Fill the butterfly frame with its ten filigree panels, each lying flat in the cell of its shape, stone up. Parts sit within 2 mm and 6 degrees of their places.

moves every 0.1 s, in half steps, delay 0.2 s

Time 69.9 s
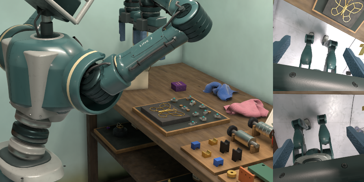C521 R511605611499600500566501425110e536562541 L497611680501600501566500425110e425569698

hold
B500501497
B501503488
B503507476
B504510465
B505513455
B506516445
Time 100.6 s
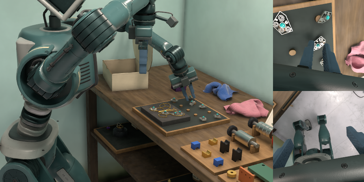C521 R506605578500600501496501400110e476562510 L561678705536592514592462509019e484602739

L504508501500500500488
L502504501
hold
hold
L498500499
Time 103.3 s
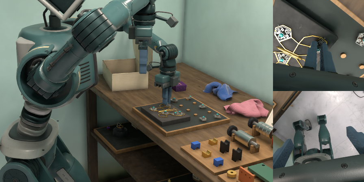C521 R506605578500600501496501400110e476562510 L534677689501600499567500574008e482601740

hold
L500502500500500500507
hold
hold
hold
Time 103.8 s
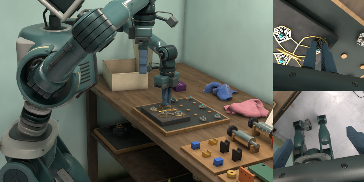C521 R506605578500600501496501400110e476562510 L534678688502600499568499574015e482602740

L499494502
L499482502
L510470509499490504504
L526464527497476510500
L545472549496464515500
L561488566495456517500
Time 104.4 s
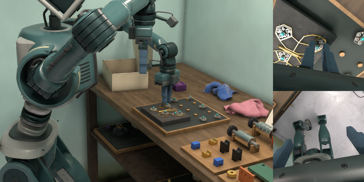C521 R506605578500600501496501400110e476562510 L535674690501600499565500576019e481601740

L570500574497452520500e540496473
L571502578501450521500
L568500573503454519500
L561502568503458519500
L551506557504464516500
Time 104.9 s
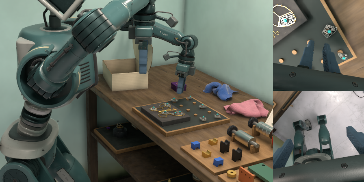C521 R506605578500600501496501400110e476562510 L551671707485599493529511595019e490600734

L537516541503472511500
L519520522502482507500
L508514510503492503500
L503504503502498501500
hold
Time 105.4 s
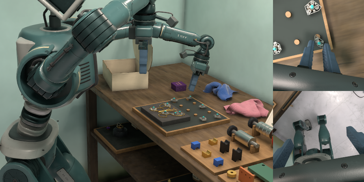C521 R506605578500600501496500400110e476562510 L562673720475596488497512599019e503606722

hold
L494514498502502499500
L491528496507502498500
L490532497
L494526498
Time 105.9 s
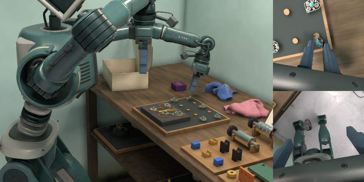C521 R506605578500600501496501400110e476562510 L563675720475596489497510599019e503606721

L496516499
L499508498500500500488
hold
L500502500
hold
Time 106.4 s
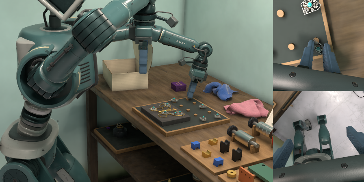C521 R506605578500600501496501400110e476562510 L561681719475597492497508600015e502608723

L500498500
L504486501
L506472502498504499500
L502464499495522495500
L496464493490544491500
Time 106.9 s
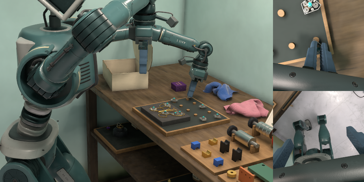C521 R506605578500600501496500400110e476562510 L561679719475597492498508600008e502608722

L482468481487562488500
L471476470487570486500e461474537
L464486464487574486500
L463494461487578488500
L463498461488578489500
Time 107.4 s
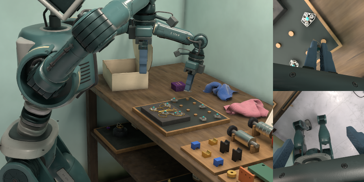C521 R506605578500600501497501400110e476562510 L557671714481598494547515587008e496602729

L461500459491576487500
L461500459491576487500
L463498459490578489500
L463498459492578490500e480498513
L463500459494576490500e480494511
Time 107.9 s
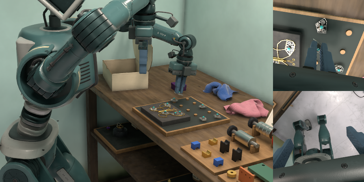C521 R506605578500600501496501400110e476562510 L546671703489599496595511530008e487601737

L461500459496578491500
L461500459498578491500
L461500459498578491500
L463504461500576492500
L472510472500564492500
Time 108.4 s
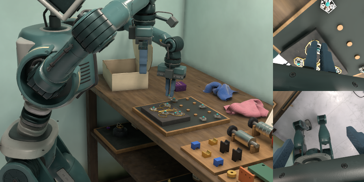C521 R506605578500600501496501400110e476562510 L536670692497600498590502457008e481601740

L482520481500552494500e498498501
L492524492501530498500e505500497
L499522498
L500514500
hold
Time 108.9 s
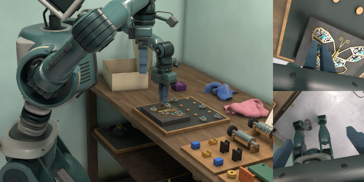C521 R506605578500600501496501400110e476562510 L530675686502600500561499421008e480602741

hold
L500504500499498502500
L500510500
L500512500499498502500
L500510500
L500506500
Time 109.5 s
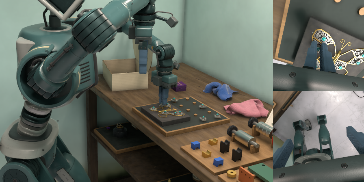C521 R506605578500600501496501400110e476562510 L530677686501600500562499422008e481603740

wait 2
L499504498
hold
L501502496
hold
L502502501
L503502503
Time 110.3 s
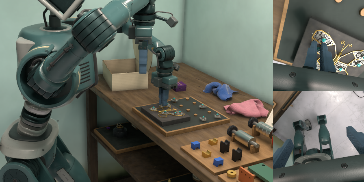C521 R506605578500600501496501400110e476562510 L531678686500600500563500422008e482603740

L501502502
L499502504
L498502501
L496502499
L497502497
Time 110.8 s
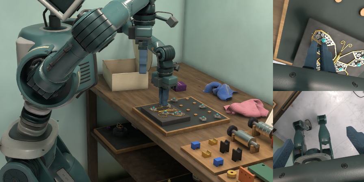C521 R506605578500600501496501400110e476562510 L531678686500600499563499422008e481603740

L499502496
L501504498
L502504501
hold
hold
L502504501500500500507
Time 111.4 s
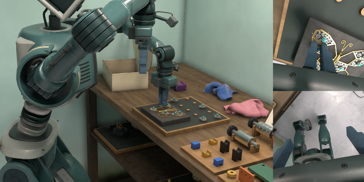C521 R506605578500600501496501400110e476562510 L530678686500600499563500422008e482603740

hold
hold
hold
L502502501
L502490501
L503476503498500499504
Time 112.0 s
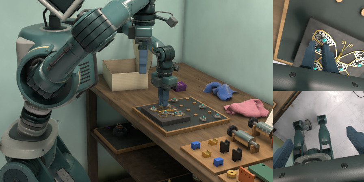C521 R506605578500600501496501400110e476562510 L530678686500600500563500422015e482603740

L511470521500490500500
L524474543502480501500
L535486565500474500500
L542496577500472500500
L541500579502472501500
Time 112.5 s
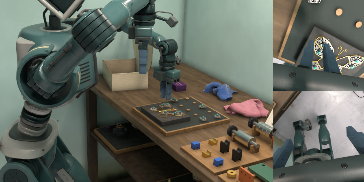C521 R506605578500600501496501400110e476562510 L534672693500600499570500429019e479602741

L538502570502474501500e498498501
L528506553501480498500e500498500
L518510534501486498500e502498499
L508508517
hold
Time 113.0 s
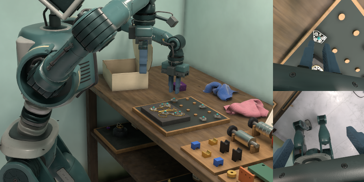C521 R506605578500600501496501400110e476561510 L543673711500600499584500446019e477603743

hold
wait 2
L501516498
L501530498
L500532500
L500526500
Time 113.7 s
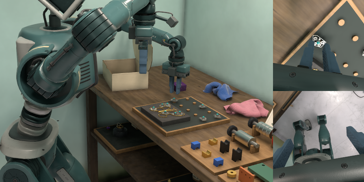C521 R506605578500600501496501400110e476562510 L544675712500600500585500448019e477603742

L500518500
L500510500502500501489
hold
hold
hold
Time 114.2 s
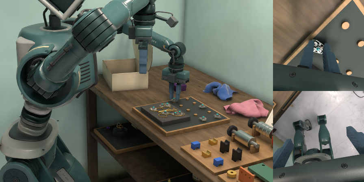C521 R506605578500600501496501400110e476562510 L544681712500600500585500448017e479605742

L500498500498500499497
L500486500
L501470498500496500500
L496458483502482501500
L496456462500468500500
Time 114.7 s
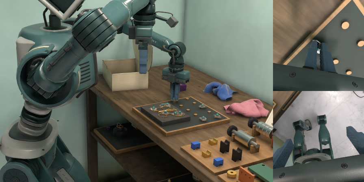C521 R506605578500600501496501400110e476562510 L544680712500600500585500448008e478604742

L492472434500456500500
L487490414500450500500
L485498405500448500500e537486477
L486500403500446500500
L485500405500448500500
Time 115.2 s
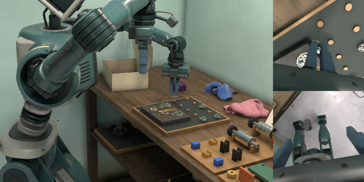C521 R506605578500600501496500400110e476562510 L542672698500600500597500477008e481602740

L486502410500450500500
L490506429500458500500
L493512449498468499500
L497518472498480499500
L498520491
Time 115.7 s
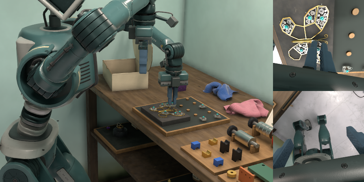C521 R506605578500600501496500400110e476562510 L538672674500600501597500523008e493600731

L500514500
hold
hold
hold
L500504500500502500500
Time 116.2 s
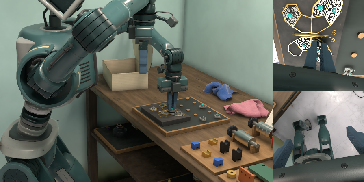C521 R506605578500600501496501400110e476562510 L538676670500600500595500531008e496601729

L498508499
L498510499
L500510500e503496497
L500508500
hold
hold
